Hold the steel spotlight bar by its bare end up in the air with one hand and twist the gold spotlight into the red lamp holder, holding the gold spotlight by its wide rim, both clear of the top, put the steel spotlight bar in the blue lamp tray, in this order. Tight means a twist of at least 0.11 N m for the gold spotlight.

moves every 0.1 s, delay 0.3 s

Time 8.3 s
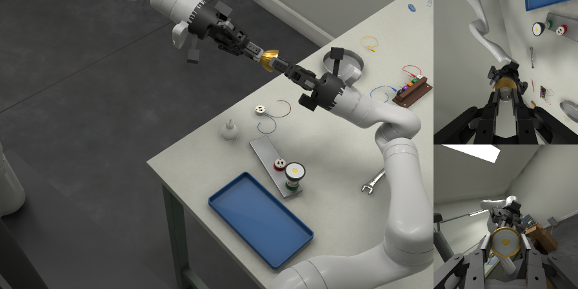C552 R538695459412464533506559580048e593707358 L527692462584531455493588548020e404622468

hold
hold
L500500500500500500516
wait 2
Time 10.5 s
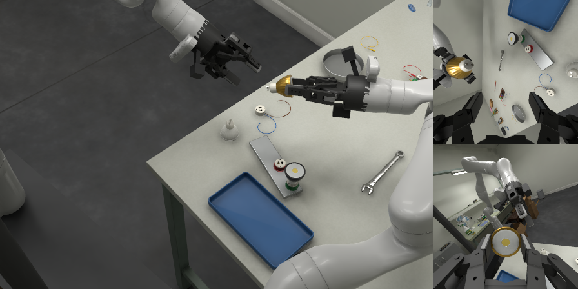C552 R546699444403510521523548585048e590687357 L524711464575561474445579526078e409618451

R502503483501496486500 L507521498497491513500e529512474
R502504483501496485500 L507523498497491513500e532515474
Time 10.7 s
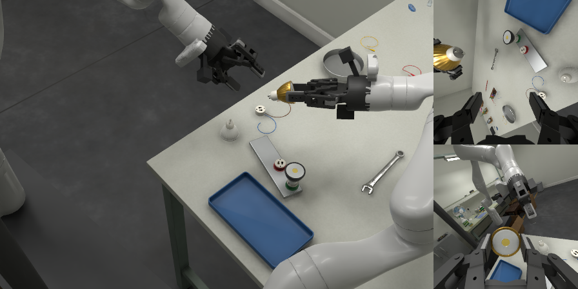C552 R547700440404520518525544586048e589681356 L526716464570567477436574520078e414619446

R502504482501496484500 L507523499496490514500e534519473
R502503482501496484500 L506524499496490514500e536523474
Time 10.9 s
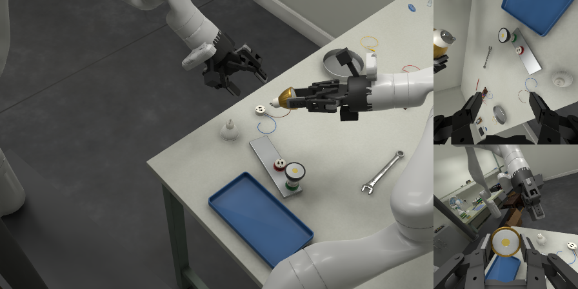C552 R547701437406530515527541587048e588676354 L527720463565573480428568513078e420620441

R503504482501496485500 L506523498496490514500
R503504482502496485500 L507523498496490514500
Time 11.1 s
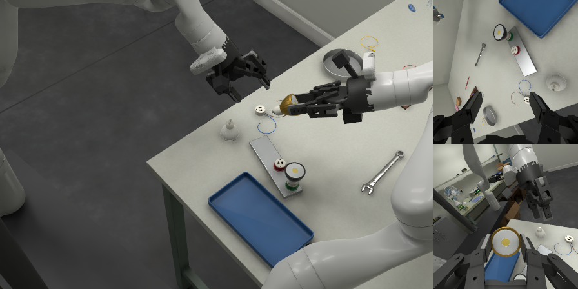C552 R548702433409540513529537588048e586670352 L529725463559579482421561506078e427624436

R503503482502496484500 L506524498496490514500
R503503481501496483500 L506526497496490515500
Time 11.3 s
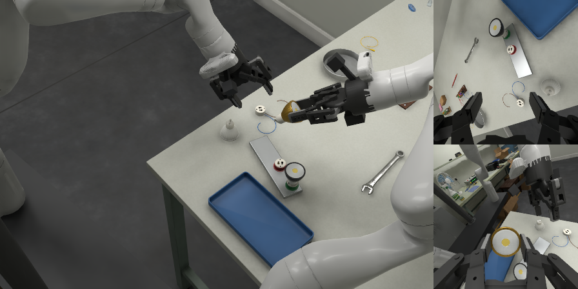C552 R548703429414550511531533589048e584664349 L530730463552584484415552498078e435628430

R503503481501496483500 L505525497496490515500
R504504481501496483500 L504525497496490515500
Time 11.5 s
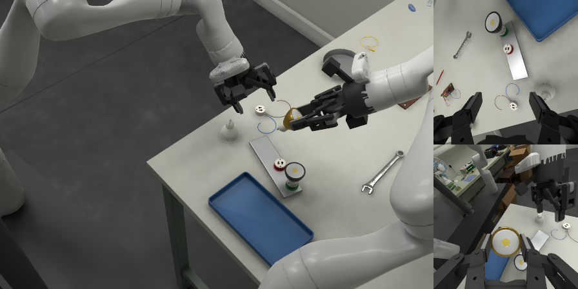C552 R549704425420559509531528591048e581658345 L531735462544589485410542489078e441634428

R503503481502496483500 L504525498495489515500
R503503481502495483500 L503526497495489515500
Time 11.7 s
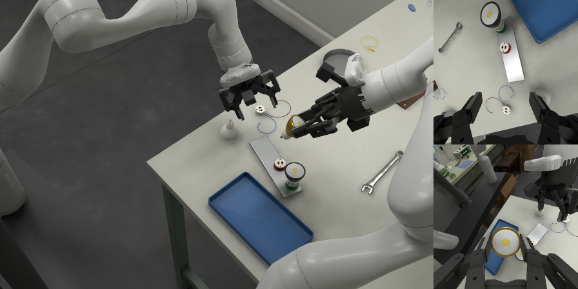C552 R549705421428569508532523592048e578651342 L533741462535593485407532481078e448640427

R504503481501496484500 L502525496496492512500
R503503483501496485500 L502523495497494508500
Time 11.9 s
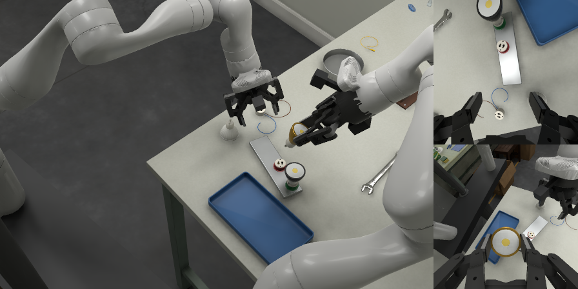C552 R550706417437577506531518593048e574645338 L534746461525596485406520473078e454647427

R503501489501498490500 L501514498
R501500496500499496500 L501505498
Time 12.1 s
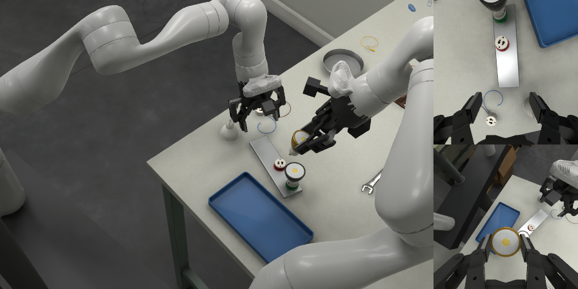C552 R551706412447585506530512595048e569638333 L534751460515597483407508464078e460656430

L501499500500500500500
hold
